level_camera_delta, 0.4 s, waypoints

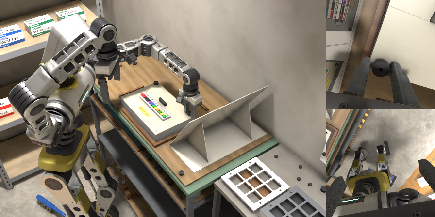R -185 748 969, 0 100 0, -19 0 -98, 110. L 94 1186 1333, 0 100 0, -63 0 77, 31. Base. Camera 1281, -2 66 76, 100 3 0

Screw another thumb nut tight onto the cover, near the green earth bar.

R500500500 L501500500500390500500 B500500500
